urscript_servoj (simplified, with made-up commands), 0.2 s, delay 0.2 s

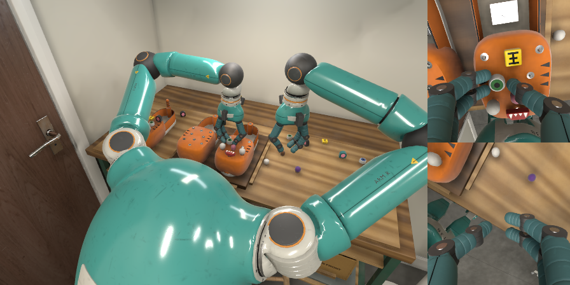R joints 130 63 -64 116 120 -102 130, 379 -100 189, 0 0 -100, 74 -68 0, 16, tips 0 -17 145, 12 16 146, -12 16 147. L joints 128 64 -75 120 -66 91 -5, 392 100 121, 0 0 -100, 1 -100 0, 20, tips 0 19 146, 12 -18 147, -12 -19 147. Torso joints 394. Base. Camera -213 -284 678, 62 47 -62, 58 -81 -3
right: servoj([2.2679, 1.0995, -1.1103, 2.0185, 2.0886, -1.7779, 2.2631])
right: rq_move(222)
right: set_thumb([0.000, -0.017, 0.145])
right: set_index([0.012, 0.016, 0.146])
right: set_middle([-0.012, 0.016, 0.147])
left: servoj([2.2404, 1.1208, -1.3023, 2.0954, -1.1590, 1.5919, -0.0804])
left: rq_move(214)
left: set_thumb([0.000, 0.019, 0.146])
left: set_index([0.012, -0.018, 0.147])
left: set_middle([-0.012, -0.019, 0.147])
set_torso([0.394])
set_base([0.000, 0.000, 0.0000])

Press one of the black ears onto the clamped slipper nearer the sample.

right: servoj([2.2682, 1.0983, -1.1107, 2.0176, 2.0883, -1.7781, 2.2633])
right: set_thumb([0.000, -0.018, 0.145])
left: servoj([2.2194, 1.2236, -1.2619, 2.0583, -1.1398, 1.6600, -0.2631])
left: set_index([0.012, -0.017, 0.147])
left: set_middle([-0.012, -0.018, 0.147])
set_base([0.000, 0.000, -0.0001])
